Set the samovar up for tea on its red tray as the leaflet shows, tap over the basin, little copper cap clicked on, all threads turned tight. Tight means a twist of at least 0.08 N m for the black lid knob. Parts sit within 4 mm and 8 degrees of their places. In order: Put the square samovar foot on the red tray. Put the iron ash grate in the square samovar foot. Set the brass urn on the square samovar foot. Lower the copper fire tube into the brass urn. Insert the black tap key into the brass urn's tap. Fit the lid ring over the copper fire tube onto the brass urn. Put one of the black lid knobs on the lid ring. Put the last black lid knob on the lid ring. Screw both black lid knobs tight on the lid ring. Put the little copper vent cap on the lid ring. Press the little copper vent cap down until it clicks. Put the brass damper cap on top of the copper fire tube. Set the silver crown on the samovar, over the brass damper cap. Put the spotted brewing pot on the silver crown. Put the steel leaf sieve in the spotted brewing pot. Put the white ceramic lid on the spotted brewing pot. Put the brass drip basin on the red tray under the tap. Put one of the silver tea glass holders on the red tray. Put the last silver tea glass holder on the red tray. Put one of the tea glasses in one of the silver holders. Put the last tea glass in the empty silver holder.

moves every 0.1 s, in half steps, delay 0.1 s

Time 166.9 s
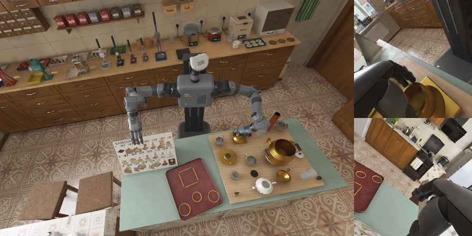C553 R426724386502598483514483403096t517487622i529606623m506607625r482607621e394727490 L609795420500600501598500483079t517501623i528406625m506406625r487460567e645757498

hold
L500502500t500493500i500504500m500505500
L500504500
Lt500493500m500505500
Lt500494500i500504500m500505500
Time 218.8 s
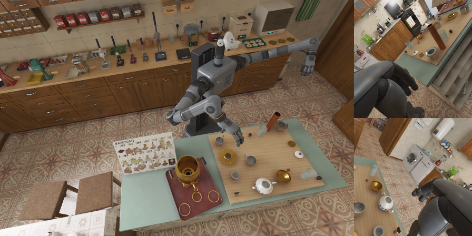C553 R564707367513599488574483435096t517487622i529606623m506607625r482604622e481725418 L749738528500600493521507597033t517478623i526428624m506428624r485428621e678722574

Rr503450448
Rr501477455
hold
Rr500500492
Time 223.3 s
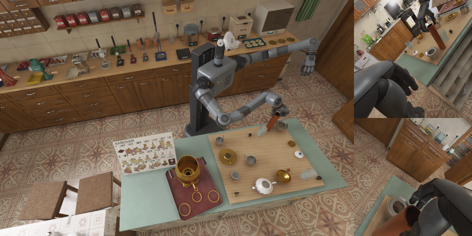C553 R673759438501600499600499502057t517510624i527583625m506584625r487540567e564731411 L749738528500600493521507597033t517478623i526428624m506428624r485428621e678722574

R500504500t500504500m500495500
Rt500504500i500495500m500495500
Rt500504500i500495500m500495500
Rt500504500i500495500m500495500
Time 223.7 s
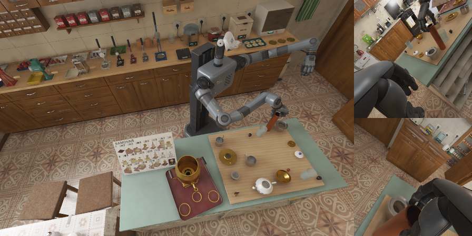C553 R673759438501600500600499502048t517514624i526578625m506579625r487540567e564732411 L749738528500600493521507597033t517478623i526428624m506428624r485428621e678722574

Rt500504500i500495500m500495500
Rt500504500i500495500m500495500
Rt500499500i500500501m500498500
Rt500509499i500497500m500497499r500500499
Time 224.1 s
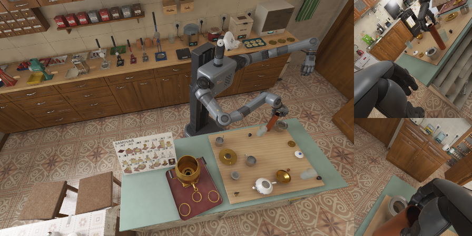C553 R673759438501600499600499502040t517516624i526573625m506573625r487540567e564732411 L749738528500600493521507597033t517478623i526428624m506428624r485428621e678722574

R499496498t501518496i499493498m500493497r500500497
R499490498t502526494i499489497m500490496
R500464500t502523494i499489497m500489496r500500497
R498434501t502524494i499487497m500487496r500500497
R494398499r500500497
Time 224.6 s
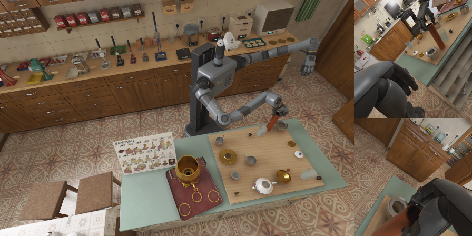C553 R673756438501600500600499502037t517519623i526572625m506573624r487540564e564730411 L749738528500600493521507597033t517478623i526428624m506428624r485428621e678722574

R486376496500504500500r500500497e513438490
R468372485500510500500e496434483
R445382472501514502500r500500497
R418404458501522502500
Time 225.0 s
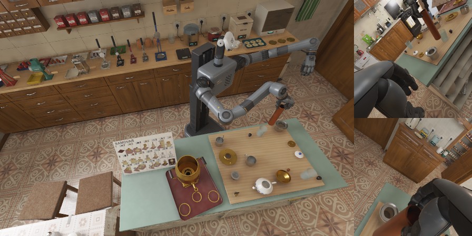C553 R670732437501600499600499498037t517519623i526572625m506573624r487540561e565719409 L750739528500600493521507597033t517478623i526428624m506428624r485428621e678722574

R398428446500528500500
R386452437500532500500r500501498
R379468435501534502500
R378476436501534502500
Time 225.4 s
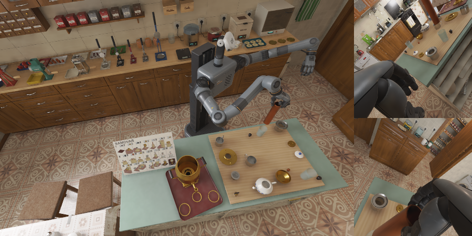C553 R650716426501600499598498479037t517519623i526572625m506573624r487540558e551714402 L749738528500600493521507597033t517478623i526428624m506428624r485428621e678722574

R379476435500534503500r500502499
R379476435500534503500
R379476435501534502500
R379476435501534502500e378474510
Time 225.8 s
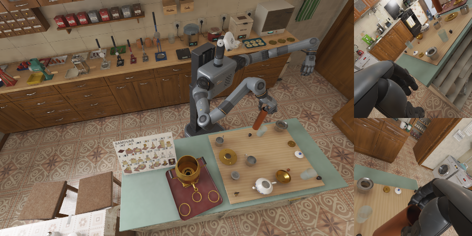C553 R623711412501600499589499455037t517519623i526572625m506573624r486542556e529715399 L749738528500600493521507597033t517478623i526428624m506428624r485428621e678722574

R376474435500534503500e374458521
R378474436500534503500e383468532
R379474438501534502500e396482540
R379474435501534502500e388468556
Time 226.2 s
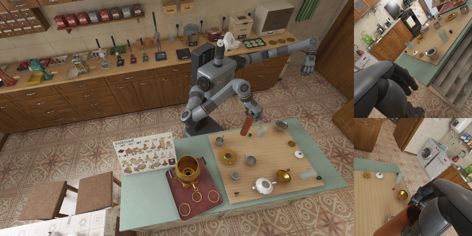C553 R597705398501600499575499434037t517519623i526572625m506573624r486543556e503709403 L749738528500600493521507597033t517478623i526428624m506428624r485428621e678722574

R380476432500534503500e398470561
R379476435500534503500
R380474437501534502500e447512540
R381474434500534503500e454504539
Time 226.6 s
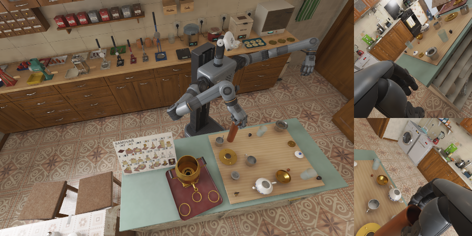C553 R571700384501600500556499417037t517519623i526572625m506573624r486543556e483706414 L749738528500600493521507597033t517478623i526428624m506428624r485428621e678722574

R378476434500534503500e460500537
R378474436500534503500e468502531
R378474436498534501500e474502526
R378476434501536502500e481498521
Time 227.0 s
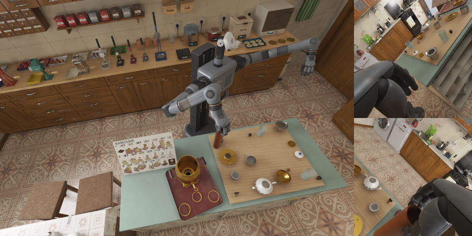C553 R545694370501600500533500406037t517519623i526572625m506573624r486543556e475707422 L749738528500600493521507597033t517478623i526428624m506428624r485428621e678722574

R377476432501536502500
R377484432500534503500
R379498435500534503500
R390536442500532500500
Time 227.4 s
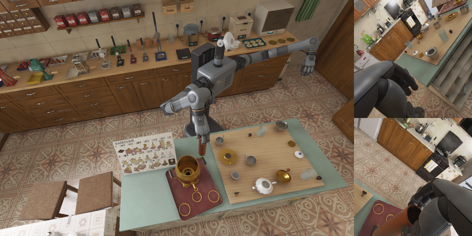C553 R522690358501600500512500401037t517519623i526572625m506573624r486543556e473707425 L749738528500600493521507597033t517478623i526428624m506428624r485428621e678722574

R406576450498528501500e487556513
R439608465500518503500e483574524
R471622482501508502500e485584530
R491604495e490572529
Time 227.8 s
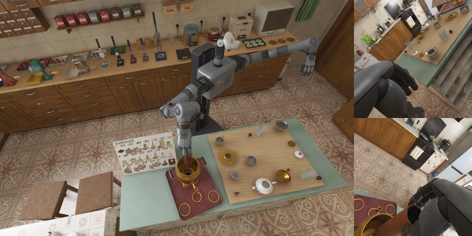C553 R500703346501600500490500401037t517519623i526572625m506573624r486543556e470717427 L749738528500600493521507597033t517478623i526428624m506428624r485428621e678722574

R498570501
R500534503
hold
R500500500t504524494m500487496
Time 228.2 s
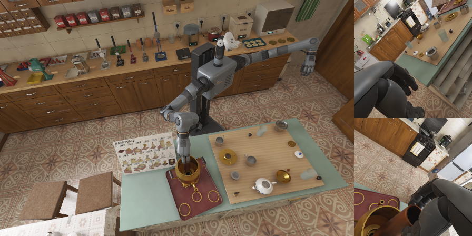C553 R499719345501600500489500401037t517519623i526572625m506573624r486543556e469728432 L749738528500600493521507597033t517478623i526428624m506428624r485428621e678722574

hold
hold
hold
hold
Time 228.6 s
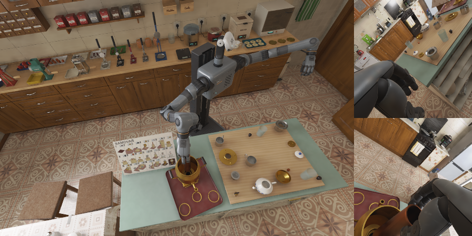C553 R499720345500600500489500401037t518519623i526572625m506572624r486543556e469728432 L749738528500600493521507597033t517478623i526428624m506428624r485428621e678722574

R502518499498500501500
R503538498
R502550496t501524494
R502552496500500503500
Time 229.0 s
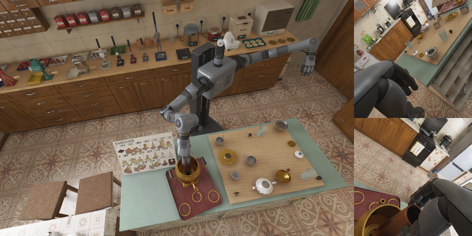C553 R499723345500600500489500401037t518519623i526572625m506572624r486543556e469731433 L749738528500600493521507597033t517478623i526428624m506428624r485428621e678722574

R502548496
R502540496
R503530498
R500520500
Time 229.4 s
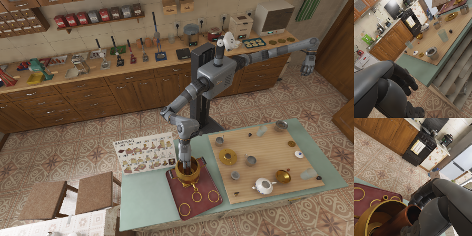C553 R500735343499600500489500401037t517519623i526572625m506572624r486543556e468736436 L749738528500600493521507597033t517478623i526428624m506428624r485428621e678722574

R500520500
R501526502
R501528502
R498524501e494506512
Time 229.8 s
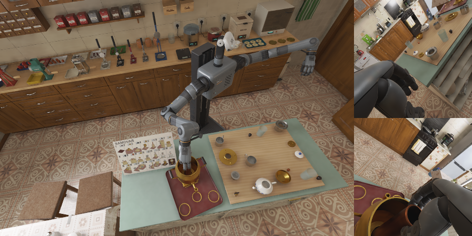C553 R500740343499600500489500401037t517519623i526572625m506572624r486543556e468738438 L749738528500600493521507597033t517478623i526428624m506428624r485428621e678722574

R498514501
hold
R500500500
hold
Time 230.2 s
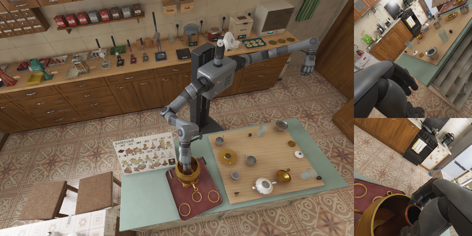C553 R500744343499600499489499401037t517519623i526572625m506572624r486543556e468739439 L749738528500600493521507597033t517478623i526428624m506428624r485428621e678722574

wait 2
Rt501512498i500494499m500493498
Rt499500500i500499500m500499500
R500498500t500499500i500501500m500501500
R500494500t500499500i500502500m500502500
R500480500t500499500i500503500m500503500
R500466500t500498500i500503500m500503500
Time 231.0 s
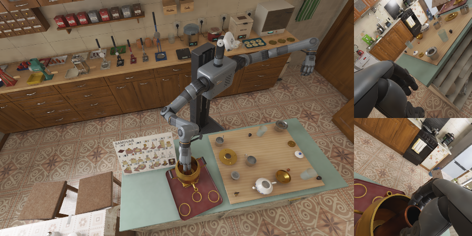C553 R500743343499600500489500401042t517516624i526574625m506574625r486543556e468739439 L749738528500600493521507597033t517478623i526428624m506428624r485428621e678722574

R501462502t500493500i501508500m500508500r500499504
R501468502i501508500r500499505
R500482500t500496500m500506500r500499505
Rr500499505
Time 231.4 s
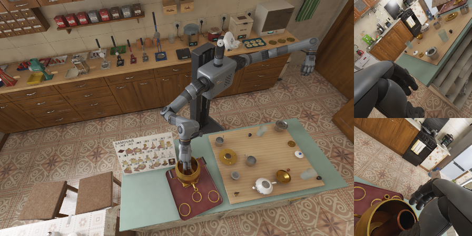C553 R500736343499600500489499401053t517511624i527581625m506581625r487542559e468736437 L749738528500600493521507597033t517478623i526428624m506428624r485428621e678722574

Rm500501500r500499505
Rr500499504
R502496499t500504500i500497500m500497500r500499503
R513482494500500503500t500510500i499492500m500492500
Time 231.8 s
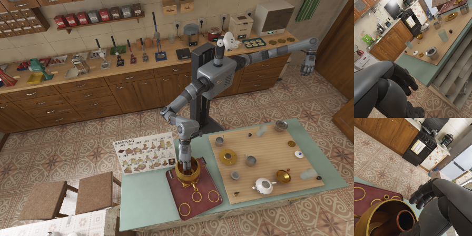C553 R500735343499600500489500401057t517510624i527583625m506583625r487540566e468736436 L749738528500600493521507597033t517478623i526428624m506428624r485428621e678722574

R531472488499498508500t500512500i499488500m500488500
R568494474501494517500t500511500i499488500m500488500
R600524461503492523500t500510500i499489500m500488500
R607538458502490524500t500508500i499495500m500495500
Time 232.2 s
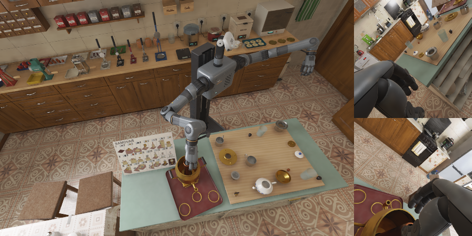C553 R510733339489599500492499400032t517522624i526570625m506571625r487540567e470729431 L749738528500600493521507597033t517478623i526428624m506428624r485428621e678722574

R598540460500490523500t500503500i500496500m500496500
R588540463499492521500i500499500m500499500
R588538463499492521500t500504499i500496499m500496499r500500499e571510441
R595540462499492521500t500501500i500499500m500499500r500501500
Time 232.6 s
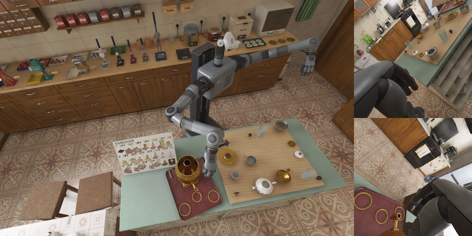C553 R530741331471596500498499400022t517527624i525566625m506565625r487540567e478717419 L749738528500600493521507597033t517478623i526428624m506428624r485428621e678722574

R610546458500490523500t500504499i500498499m500498499
R616550453500490526500t500500501i500501500m500501500
R622552454497488528500 L501500502
R622554457497488528500t500499500 L500500503
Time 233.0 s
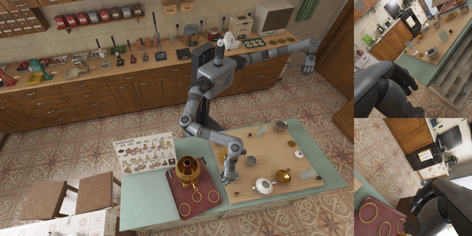C553 R553751321454589498505500400018t517529624i525564624m506564624r487541567e501725405 L749738528500600493521507597033t517478623i526428624m506428624r485428621e678722574

R611568460497488525500r500499500
R595586462497490522500
R567604472498492517500 L499500498
R543612483497494510500
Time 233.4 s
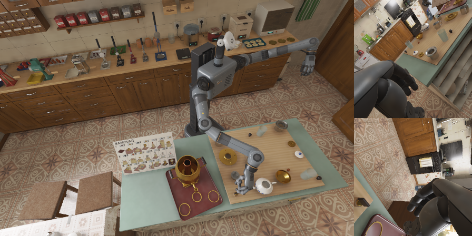C553 R575766312438579493512501401019t517529623i525565624m506565624r487540567e532729401 L749738528500600493521507597033t517478623i526428624m506428624r485428621e678722574

R521598491498496504500
R507574497498498501500
R500542500
R498516501
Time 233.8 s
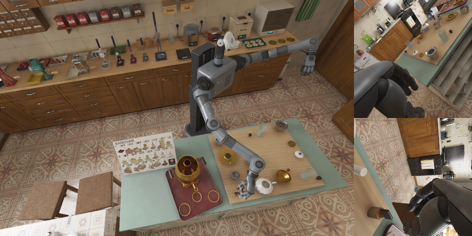C553 R579783310435576491514500401019t517529623i525565624m506565624r487540567e546735405 L749738528500600493521507597033t517478623i526428624m506428624r485428621e678722574

R497504500
hold
hold
hold
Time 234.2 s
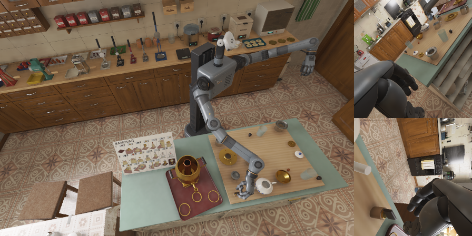C553 R579785311436576491514500401019t517529623i525565624m506565624r487540567e546736406 L749738528500600493521507597033t517478623i526428624m506428624r485428621e678722574

R501524502
R504548502499498498500
R504556502
R502546499
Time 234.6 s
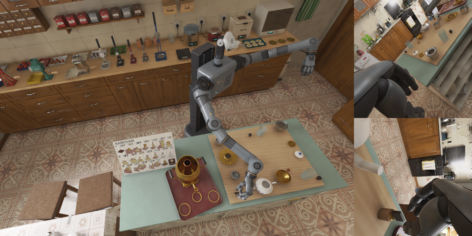C553 R580792311436576490515499401019t517529623i525565624m506565624r487540567e548737407 L749738528500600493521507597033t517478623i526428624m506428624r485428621e678722574

R500528500
hold
hold
hold
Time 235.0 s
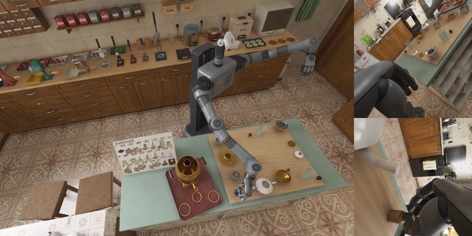C553 R580797311436576490515499401019t517529623i525565624m506565624r487540567e551739409 L749738528500600493521507597033t517478623i526428624m506428624r485428621e678722574

R498502501t500502500i500499500m500498500
R500504500t500504500i500496500m500496500
R500504500m500496500
Rt500504500i500496500m500496500
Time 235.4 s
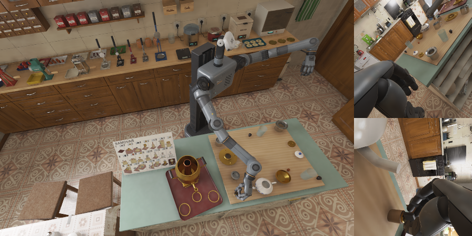C553 R580797311436577490515499401015t517531623i525563624m506562624r487540567e551739409 L749738528500600493521507597033t517478623i526428624m506428624r485428621e678722574

Rt500504500i500496500m500496500
Ri500496500m500496500
Rt500504500i500496500m500495500
Rt500504500i500496500m500495500
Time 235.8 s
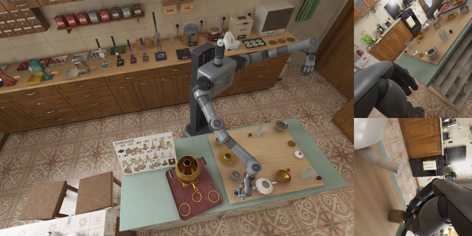C553 R580797311436577490515499401006t517535623i524558624m506557624r487540567e552739409 L749738528500600493521507597033t517478623i526428624m506428624r485428621e678722574

Rt500502500i500496500m500495500
Ri500499499m500499499
R500498500t501508497i500497498m500497498r500501498
R500492500t502515495i500495498m500495497r500500497
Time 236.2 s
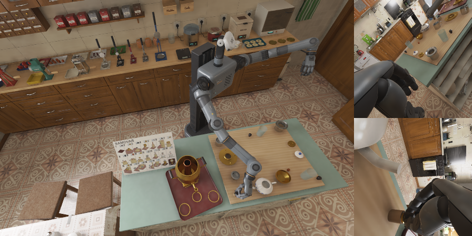C553 R580797311436577490515499401003t517535624i524556624m506555625r487540567e552739409 L749738528500600493521507597033t517478623i526428624m506428624r485428621e678722574

R500470500t502516494i499493498m500494497
R496448501m500493497r500500497
R478424502500498500500t501514495i499492497r500500497
R456412502500496500500r500500497
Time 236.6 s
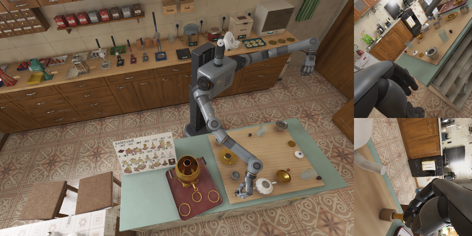C553 R579789311437577490515499401001t517538623i524556625m506555624r487540563e547738407 L749739528500600493521507597033t517478623i526428624m506428624r485428621e678722574

R424422504500494500500r500500497e381478480
R395440507500492500500
R383450507500490500500m500493496r500501497
R383450507501490502500 L500498500
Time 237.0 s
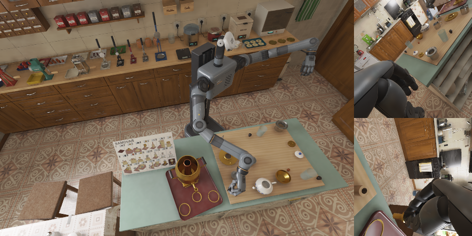C553 R561774312437577485521498402001t517538623i524556624m506555625r487540560e522734403 L749738528500600493521507597033t517478623i526428624m506428624r485428621e678722574

R384450508501490502500
R385450507501490502500r500501499
R387452506500490500500e399438537 L500500503
R388454507502490499500e407424544
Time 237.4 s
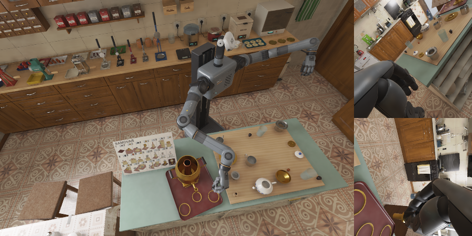C553 R536763313438576481529499404001t517538623i524556624m506555624r487542558e496726408 L749738528500600493521507597033t517478623i526428624m506428624r485428621e678722574

R391464508503490500500m500493497r500501499
R403478506501492502500
R438508503500496500500
R476532502
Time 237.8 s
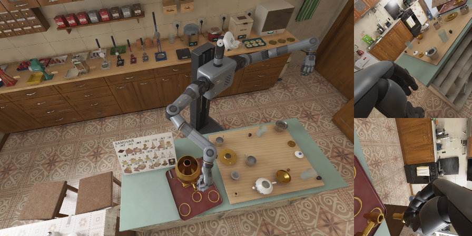C553 R514757315439576477535499406001t517538623i524556624m506555624r486543557e479710418 L749738528500600493521507597033t517478623i526428624m506428624r485428621e678722574

R496530498
hold
L500500500
R497498502 L500500500
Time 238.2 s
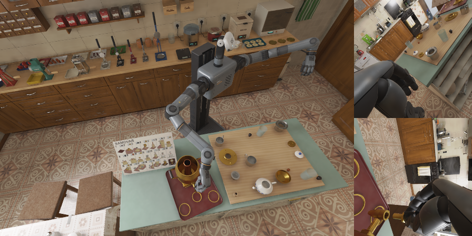C553 R513762314440576477535500406001t517538623i524556624m506555624r486543557e478710419 L749738528500600493521507597033t517478623i526428624m506428624r485428621e678722574

hold
hold
hold
hold
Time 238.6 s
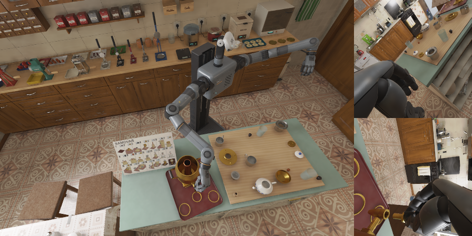C553 R513762314440576477535500406001t517538623i524556624m506555624r486543557e478710419 L749738528500600493521507597033t517478623i526428624m506428624r485428621e678722574

R500508500499494498500
R498518501496490495500
R496520501496492495500
R498520501496494495500
